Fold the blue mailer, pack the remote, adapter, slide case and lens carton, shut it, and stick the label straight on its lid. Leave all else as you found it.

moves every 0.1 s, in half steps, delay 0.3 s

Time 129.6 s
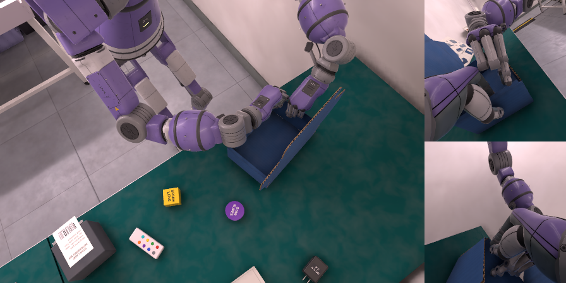C567 R532686357559576526541444571000t514543623i517555627m506543569r490541561e425672337 L543694351491599489567514573004t517467624i516442624m507455562r490457555e540635437

Ri498495498m500501500r500501500
R500526500496498505500m500500501r500500501
Rt501506498i502488496m500500502r500500502 L501508502499500503500t503488496i500505498
Rt501510496i502484494m500500499r499500500 L505512504494498506500
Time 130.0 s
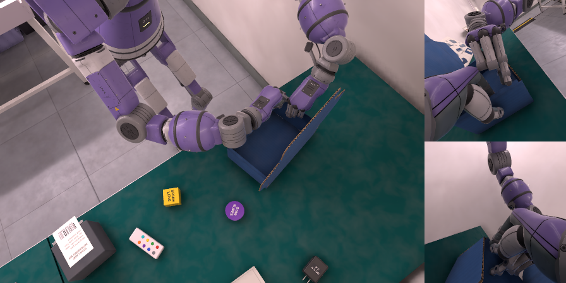C567 R532686357559576526542443571000t514545623i518556627m507544565r490542558e425672337 L543694351491599489567514573004t517467624i516442624m507454562r490457555e540635437

Ri502484493m500501498r500501498 L506516506491498509500
Rt501500500i500492497m500500497 L506520506493498508500
R497528499t501498501i500492497m500500499r500500499 L505522504495498507500t503487496
Rt501498501i501486496m500500502r500499501 L502524503495500507500
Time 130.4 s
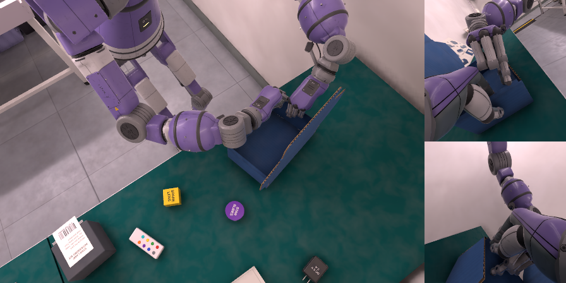C567 R533686357559576526541443571000t514546622i518557627m507544567r490542559e426671337 L543694351489599487567517572005t517467624i516442624m506454562r490457555e539636438

Rt501505498i503478493m500500502 L501526502496500509500t499488496i501507498
R499522498t501509497i503474492m499500500r500501500 L500526500498500508500
Rm500500498r500501499
Ri502474492r500501498
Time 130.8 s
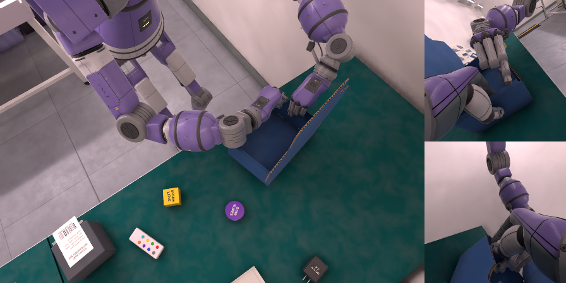C567 R532687357559576526541444572000t515547622i517565628m507544565r490542558e426672338 L544695352485597481566524571004t517467624i516442623m507454561r490457555e539638440

Rt500499501i501478494m500500497r500501498
Rt500494503i500483496m500500499r500500499 L500528500
Rm500500501r500499501
Rt500500501i502480495m500500504r500498503
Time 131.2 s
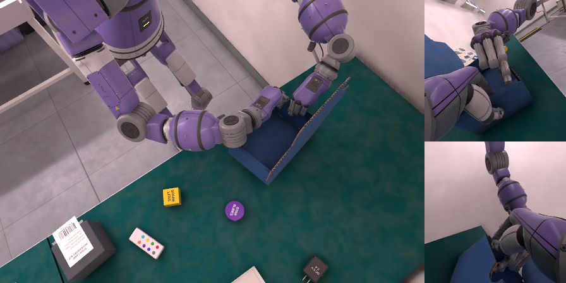C567 R533687357560576526541443571000t516553620i518564628m506545564r490543557e426672338 L544695352482596479565527571005t516468624i516444623m507454560r490457555e538639439

Rt500507498i503475493m500500503r500499502
R499518494t501509497i504473492m500500499r500501500 L497526499
Rt501507497i504473492r500501498
Rt500499500i502480495m500500497r500501498
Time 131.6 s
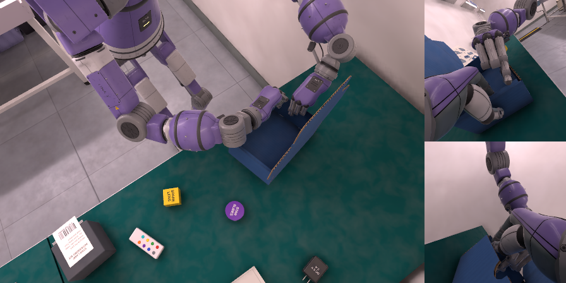C567 R533687358559576526541444572000t515548623i515564628m506544565r490542557e426672338 L544695352483596479565527571004t516468624i516444623m507454560r490457555e538639439

Rt499496501i501484496m500500499r500500499
Rm500500501r500499502
Rt500499500i503483496m500499503r500499503
Rt500504499i503480495m500499503r500499503
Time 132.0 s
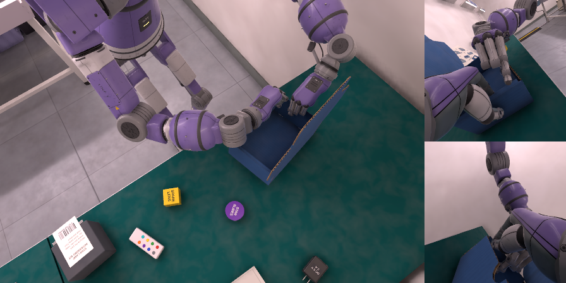C567 R532687358559576526541444572000t516551622i515563628m506545564r490543557e426672338 L544695352483596479565527571004t516468624i516444623m507454560r490457555e538639439

Rt501509497i504475493m500500501r500500501
Rt501509497i504475492m500501498r500501498
Rt501504499i504478494m500500497
Rt500498501i503484496m500500498r500501498
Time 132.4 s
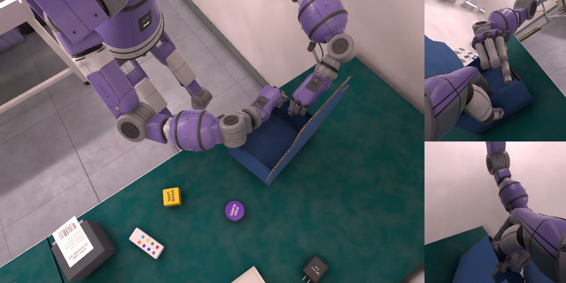C567 R532687358559576526541444572000t515549623i515562628m506544566r490542559e426672338 L544695352483596479565527571004t516468624i516444623m507454561r490457555e538639439

Rm500499500r500499500
Rm500500502r500499502
Rm500500503
Rm500500502r500500502
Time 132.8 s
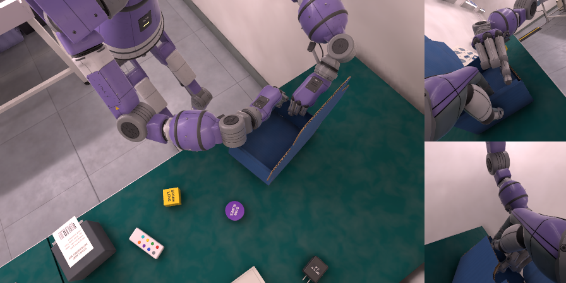C567 R533687358559576526541444572000t516550623i515563628m506545564r490543557e426672338 L544695352483596479565527571004t516468624i516444623m507454561r490457555e538639439

Rm500500502
Rt500505498i503479494m500500501
Rt501509496i504475492m500500499r500500499
Rt501507497i504477493m500500497r500501497
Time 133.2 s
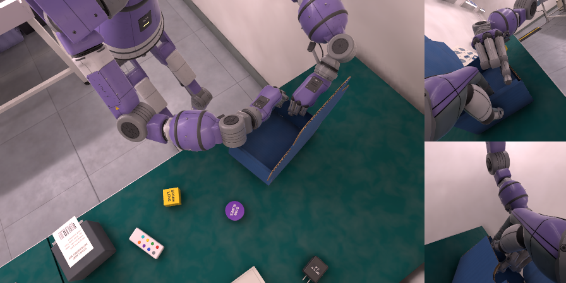C567 R533687358559576526541444572000t515549624i515562628m506544567r490542559e426672338 L544695352483596479565527571004t516468624i516444623m507454561r490457555e538639439

Rt500499500i502485496
Rm500500499r500500499
Rm500500501r500499502 Lt500488497
Rt500501499i503481495m500500502r500499503
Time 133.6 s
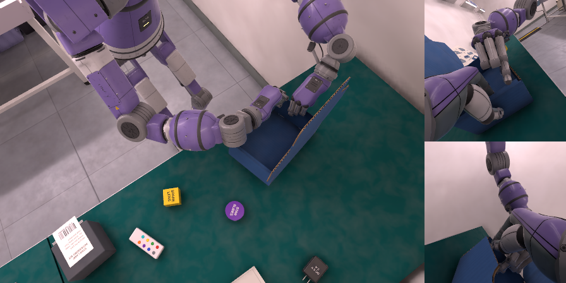C567 R533687358559576526541444572000t516550623i515561628m506544566r490542558e426672338 L544695352483596479565527571004t516468624i516444623m507454561r490457555e538639439

Rt500506498i504475493m500500501r500500501
Rt501508497i505473492m500500499r500500499
Rm500500497r500501498
Rt500498501i502483496r500501497
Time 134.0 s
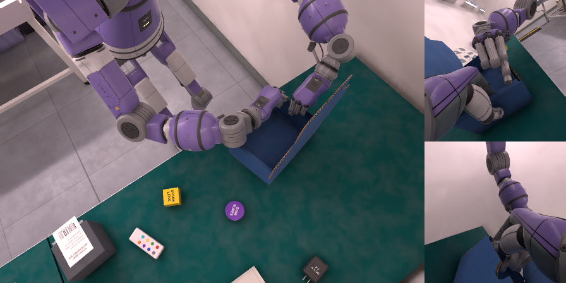C567 R532687358559576526541444572000t516550623i515564628m506544566r490542559e426672338 L544695352483596479565527571004t516468624i516445623m507454560r490457555e538639439

Rt499497501m500500499r500500499
Rm500500501r500499501
Ri502483496m500500503r500499503
Rt500504498i503479494m500499503
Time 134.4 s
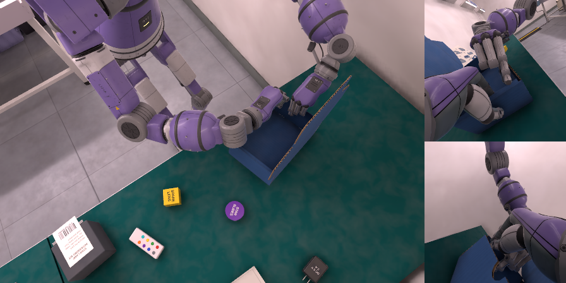C567 R533687358559576526541443571000t516550623i517563628m506545564r490543557e426672338 L544695352483596479565527571004t516468624i516445623m507454560r490457555e538639439

Rt500509496i504474492m500500501r500500501 L497526499
Rm500500498r500501498
Rt500503499i504478494m500500497
Rt500497501i503483496m500500497r500501498
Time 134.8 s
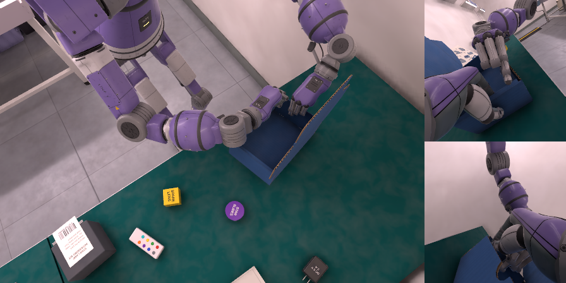C567 R532687358559576527541444572000t516551622i515563628m506544567r490542559e426672338 L544695352483596479565527571003t516468624i516445623m507454560r490457555e538639439

Rm500500499r500500501
Rt500498501m500500502r500499502
Rt500501500i503481495m500499503r500499503
Rt501507498i504476493m500500502r500499501
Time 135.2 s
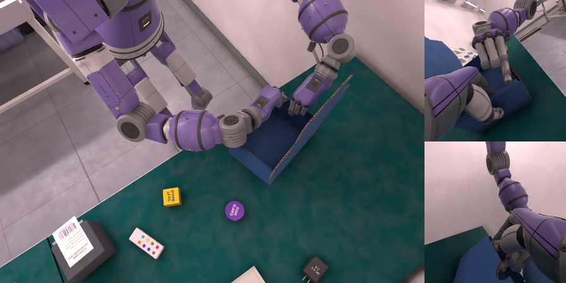C567 R532687358559576526541444572000t515550623i515563628m506544564r490543557e426672338 L544695352483596479565527571003t516468624i517445623m507454560r490457555e538639439

Rt501509497i504474492m500500499r500500499
Rm500501498r500501497
Rt500498501i503482496m500500497
Rt500497501i503483496m500500499r500500499
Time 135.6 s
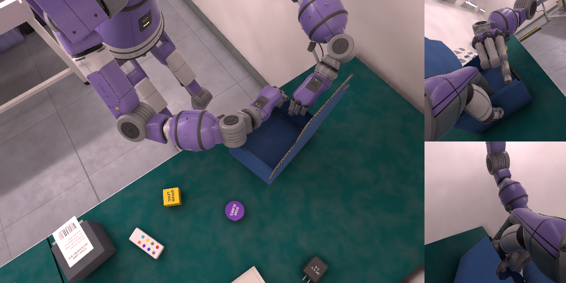C567 R532687358559576526541444572000t516551623i515563628m506544567r490542560e426672338 L544695352483596479565527571003t516468624i517445623m507454560r490457555e538639439

Rm500499501r500499501
Rm500499502r500499502
Rt500503499i503479495m500499503r500499503
R498514492t501512495i505471491m500500502r500500502 L497524499t500489497i500502499
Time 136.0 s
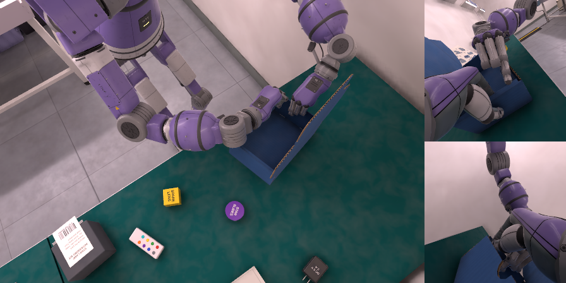C567 R532687358559576526541444572000t516549623i515563628m506545565r490542557e426672338 L544695352483596479565527571003t516468624i517445623m507454560r490457555e538639439

R497506490t503523488i508459482m500501500r500501500 L496520497504500500500t500491498
R494498490t502522488r500500499 L496516497507500496500i500501500
R492488490t501510494i505472489m500500502r500499502 L497512499509500495500
R490480494498504505500t499494499i502488496m500501504r500499505 L498508501509498495500t499492498
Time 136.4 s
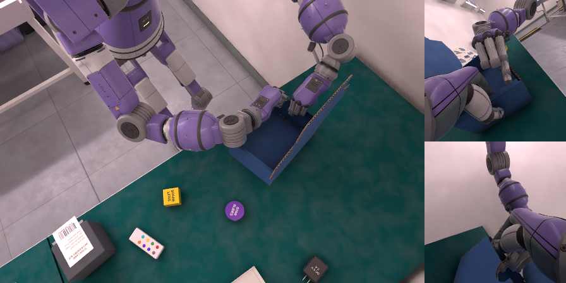C567 R532687358559577526541444572000t516551623i515561628m506544567r490541560e426672338 L544695352483596480565527571003t516468624i516445623m507454561r490457555e538639439

R486474499498516508500t499482500i500504499m500499507r500499506 L498506501507498496500t499494498i500501499r500500501
R481472504498526513500t499478501i499512500 L497504499505500497500t499497499i500499500m500501502
R478470505498532517500t499477501i499518500 Lt500498499i500498500m500501503r500501502
R481472506498536517500t499480500i499519500r500500501 L500504500t500496499i501503499m500501504r500501503
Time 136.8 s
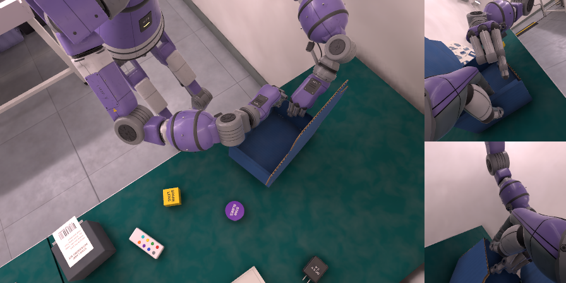C567 R530684356557579524545446571000t516546623i516556626m506545570r490541563e424671336 L544695352488598485566519572004t516467624i516443624m507454562r490457555e539637439

R486480508498540517500t500482500i500518500 Lt500492498i501509498m500501503r500501501
R491492509499540519500t500483500i500517500 Lt501487496i502514495m500501501
R493498508499540519500 Li502514495r500499498
R497500506498540517500t500494500 Lt501490497i502509497m500500499
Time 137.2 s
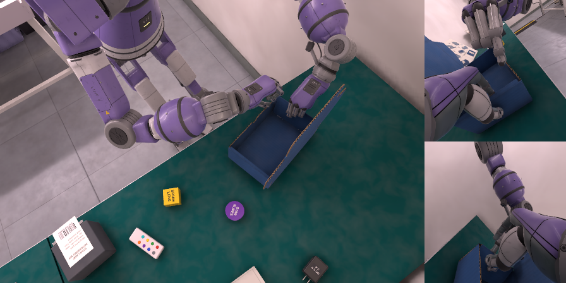C567 R526678357551586508568454558026t515519623i515576626m506543574r490540566e418671333 L544694352489598487567517572005t516467624i516440624m507455564r490458558e539636439

R498500508499542519500i500501500 Lt501492498i501506498
R499502510497540520500 Lt500494499i500504499
R502504512497540520500e543494515 Lt500495499i500503499
R507504512497540520500i500499499e548480496 Lt500497500i500501500m500501501
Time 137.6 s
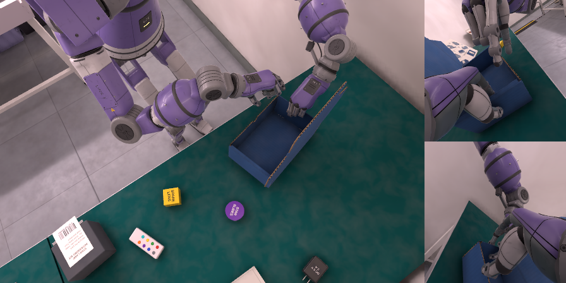C567 R524677358539592493587465534047t515505624i515589626m506543574r490540566e419674338 L544694352489598487567517572002t516466624i517443624m507455563r490457556e539636439

R509504511496540518500t500501501e554480507 Lt500498500i500501500m500501503r500501502
R512506514496540518500e558486527 Lt500499500i499500500m500501504r500501503
R513506516499540519500 Li500499500m500501505r500502504
R512506514499538519500 Lt500500499m500501505r500501503
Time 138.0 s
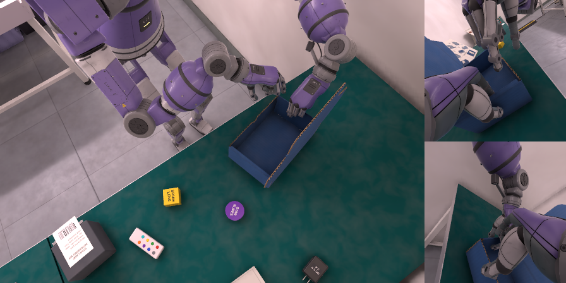C567 R524678360524596484597478510047t515505624i515589626m506543574r490540566e428674342 L544694352489598487567517572003t516466624i516442624m507455563r490457556e539637439

R509506511498532517500 Lm500501505r500501503
R508504510498528513500e541480516 Li500502500m500500505r500501503
R507504508499522510500e533476502 Lt500498500i500503499m499500505
R506502503499514507500e523482501 Lt500494499i501508498m499500504r500500501
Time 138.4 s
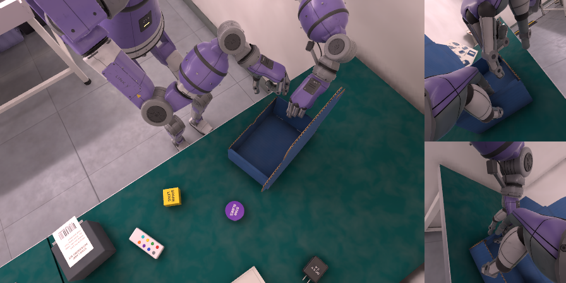C567 R525679363502597478597493477046t515505625i515588625m506543574r490540566e441671350 L544694352489598487567518572005t516466624i516437625m507456566r490459561e539636439

Lt500493498i501509497m499500500r500499497
Lt500495499i501508498m500500499r500500497
R500500500500500500500 Lt500497500i500505499r500500497
Lt500498499i500503499r500499498
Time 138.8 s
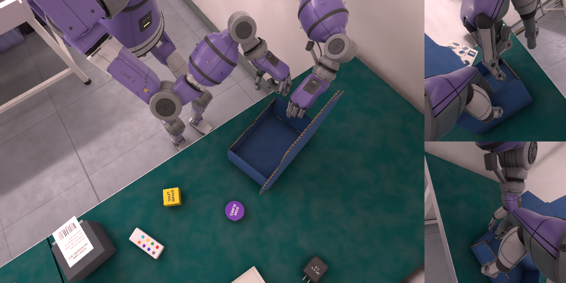C567 R526679364493597477593498464046t515505625i515588625m506543574r490540566e448667352 L543693351489598486567518572004t516465624i515437626m506456567r490460563e539636439

Lt500499500i500501500r500499499
R502502499 Lm500500502r500500501
Lt500499500i500501500m500501504r500500502
Lt500499500i500501500r500501503
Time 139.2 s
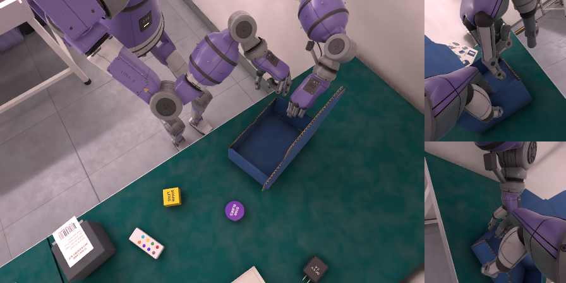C567 R526679364492597477593499463046t515505625i515588625m506543574r490540566e448667352 L544694352489598486567518572003t515465624i516440625m506456565r490459559e539636439

Lm500501505
Lt501494498i501506498
Lt501489496i502512496m500500501r500499499
Lt501487495i502515495m500499499r500500497
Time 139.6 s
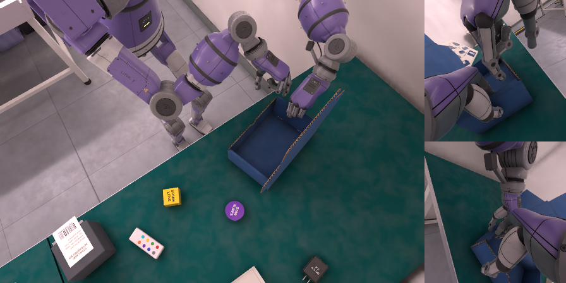C567 R526679364492597477593499463046t515505625i515588625m506543574r490540566e448667352 L544693352489598486567518572004t515466624i515438626m506456567r490459562e539636439

Lt501488496i502512496m500499498r500500497
Lt501488496m500500498r500499497
Lm500500498r500499497
hold
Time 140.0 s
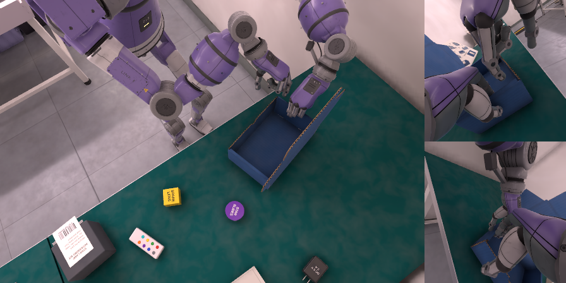C567 R526679364492597477593499463046t515505625i515588625m506543574r490540566e448667352 L544694352489598486567518572000t516464623i516442625m506455566r490459560e539636439

Lt501488496r500499498
hold
R500510500
R500520500498500501500e494498490
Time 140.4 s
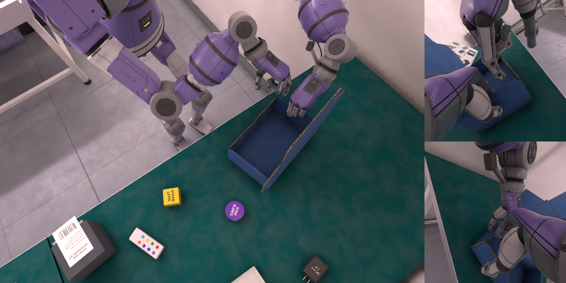C567 R526679364492597477593499463046t515505625i515588625m506543574r490540566e448667352 L544694352489598487567518572000t516463623i516441625m507454564r490458557e539636439

R500524500e494496485
R501520497e494498485
R500518496e492502490 L499512503499498503500
R498516497e493504495 L501516502496498505500
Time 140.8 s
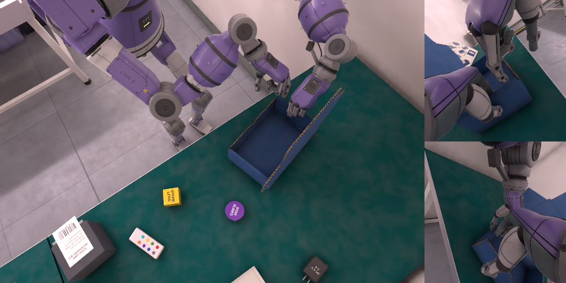C567 R526682364492597477593499463046t515505625i515588625m506543574r490540566e448667351 L544694352489598487567517572000t516463623i516441625m507454564r490457556e539636439

R496518497 L502520503495500507500
R494524494 L502522503495500507500
R494526490i501498501 L501526502497500506500
R493528488 L501528502498500505500
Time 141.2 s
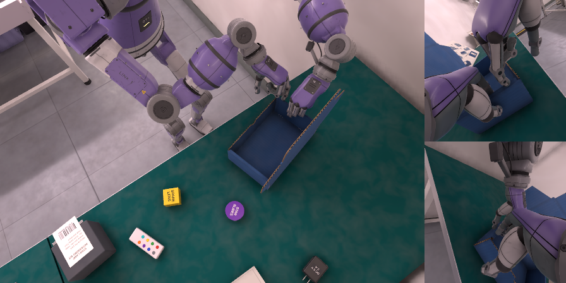C567 R526684364493597476593497463046t515505625i514589625m506543574r490540566e446666349 L544694352487598484566521572000t516463623i516441625m506454563r490457556e539637439

R494528490 L501528502t501490497i502510497m500502499
R496528489i502497501 L501528502m500502499
R496528489 Li501510496
Ri503496501
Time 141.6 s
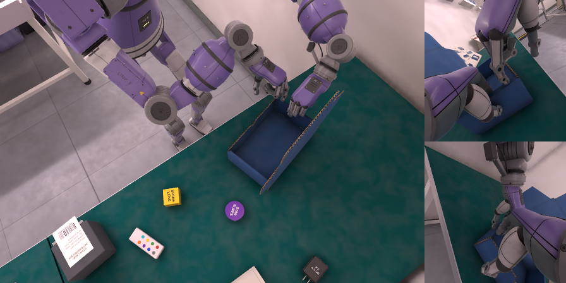C567 R525685364496597475593495464046t515505625i514590625m506543574r490540566e444668348 L544694352484597480566526571000t516462623i516443624m506453564r490457556e538639439

hold
hold
hold
R502516495i503495501
